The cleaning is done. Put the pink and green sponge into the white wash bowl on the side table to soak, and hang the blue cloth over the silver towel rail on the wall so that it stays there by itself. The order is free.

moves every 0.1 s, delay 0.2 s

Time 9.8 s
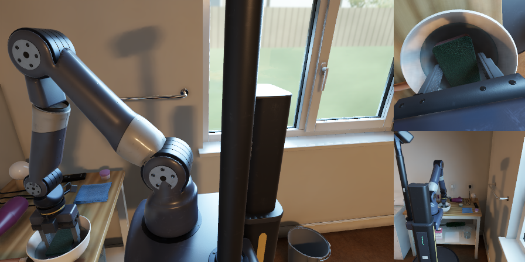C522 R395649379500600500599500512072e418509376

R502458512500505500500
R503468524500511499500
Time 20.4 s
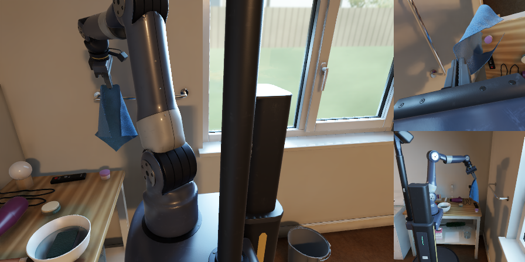C522 R413546476494588547511547412003e470485384

hold
hold
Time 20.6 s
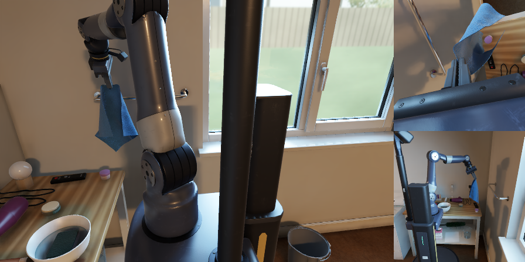C522 R413546476494588547511547412003e470485384

hold
hold
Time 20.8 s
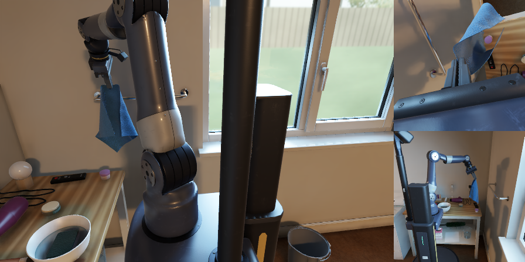C522 R413546476494588547511547412003e470485384

hold
hold
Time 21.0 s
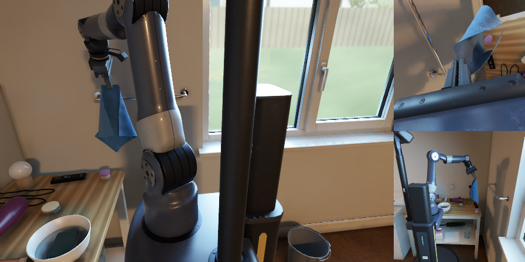C522 R413546476494588547511547412003e470485384

hold
hold
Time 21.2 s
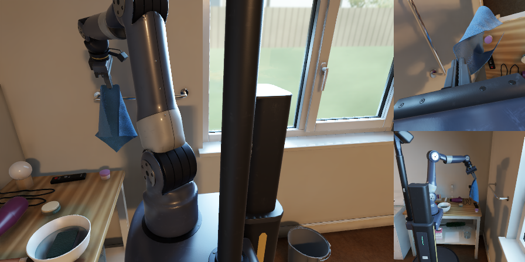C522 R413546476494588547511547412003e470485384

hold
hold
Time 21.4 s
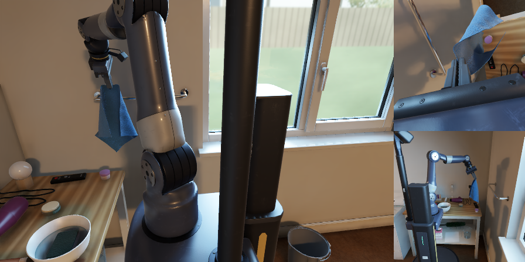C522 R413546476494588547511547412003e470485384

hold
hold
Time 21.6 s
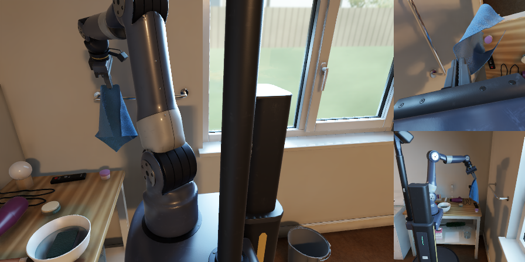C522 R413546476494588547511547412003e470485384

hold
hold
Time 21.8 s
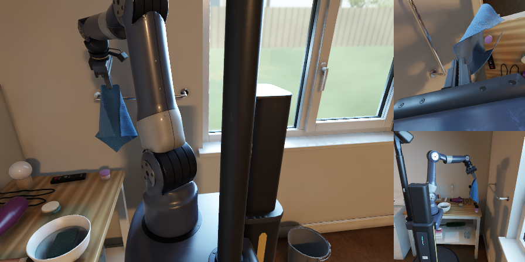C522 R413546476494588547511547412003e470485384

hold
hold
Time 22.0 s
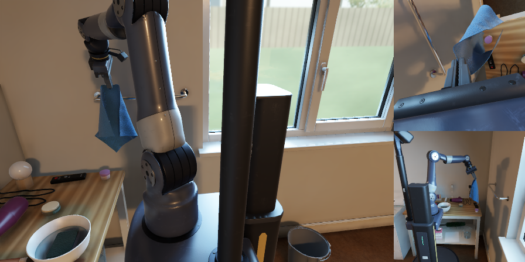C522 R413546476494588547511547412003e470485384

hold
hold
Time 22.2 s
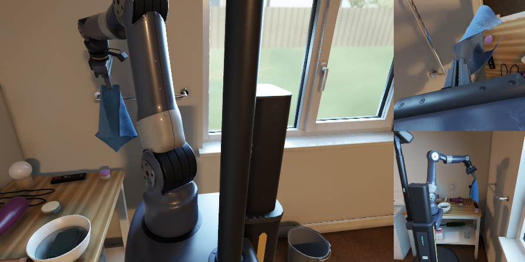C522 R413546476494588547511547412003e470485384

hold
hold
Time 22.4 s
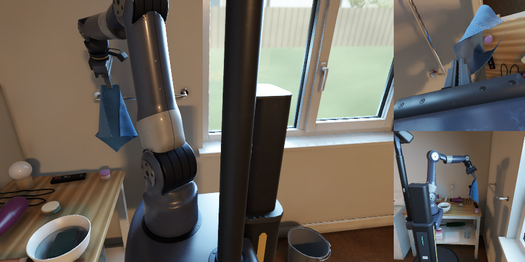C522 R413546476494588547511547412003e470485384

hold
hold
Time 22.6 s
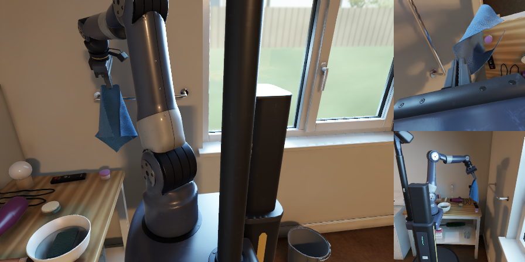C522 R413546476494588547511547412003e470485384

hold
hold
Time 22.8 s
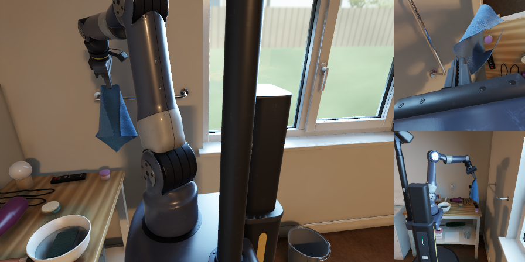C522 R413546476494588547511547412003e470485384

hold
hold
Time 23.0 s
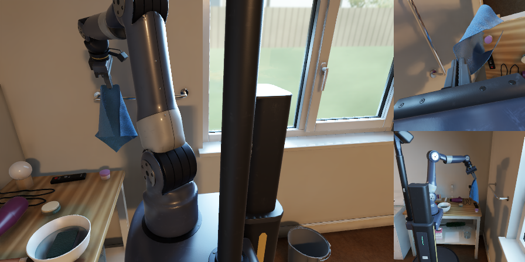C522 R413546476494588547511547412003e470485384

hold
R502488505503500500500
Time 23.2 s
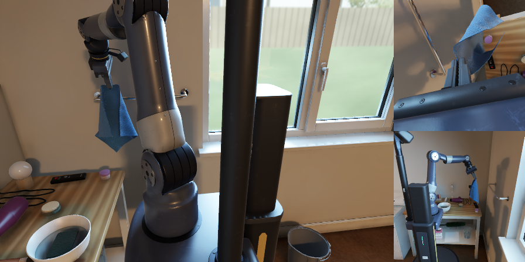C522 R413546476494588547511547412003e470485384

R503475510506500501500
R505462515509500501500
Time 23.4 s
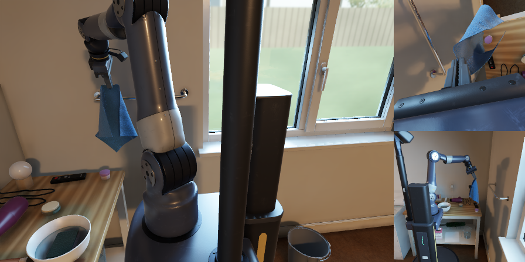C522 R413546476494588547511547412003e470485384

R506454518512500501500
R507450520513500502500
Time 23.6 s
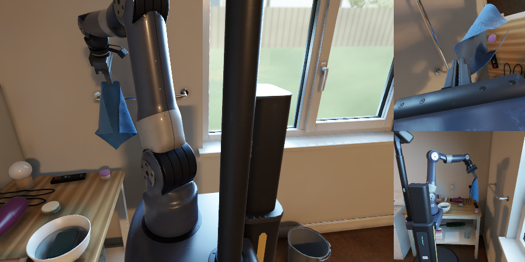C522 R413540478494586551511551415003e471484383

R507448521513500502500
R507447521513501502500
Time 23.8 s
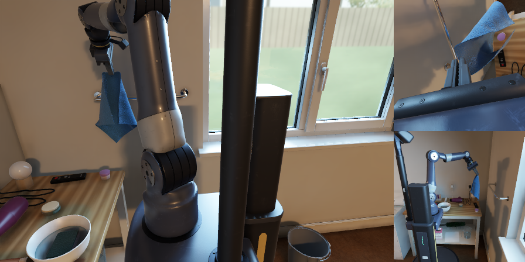C522 R414531483493581558510558419003e472484382

R507448521514501502500
R506449522514500501500
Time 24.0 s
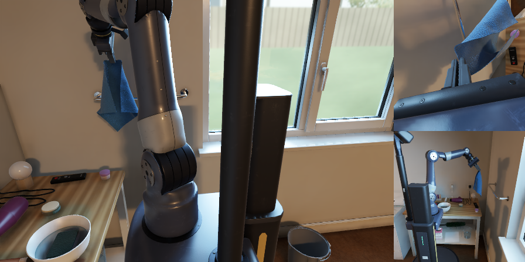C522 R416519487492575565509566425003e472484382

R505451523513500501500
R504457528511500501500
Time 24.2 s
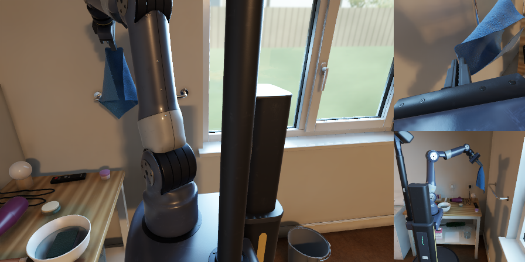C522 R418508492491568573508573432003e472484382

R502464534509500501500
R499474540506500501500
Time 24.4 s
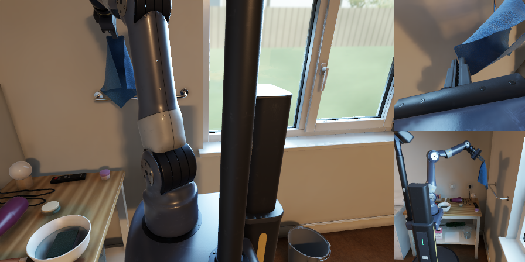C522 R419497497491561579507580440003e471484384

R497484542504500501500
R496493543
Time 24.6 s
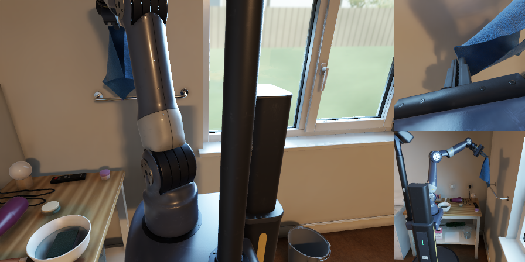C522 R419488504490555583507583445003e468486389

R495500541
R496514533498500500500
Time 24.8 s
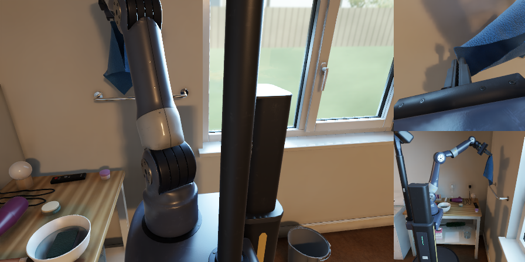C522 R419485514490553584506585447003e464489398

R497527522496500499500
R499536510495500499500
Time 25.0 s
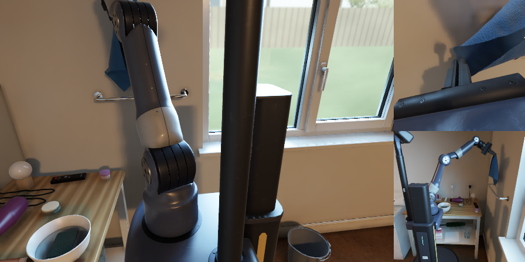C522 R418485523490553584506585448003e460494408

R500542501494500500500
R501544497494500500500
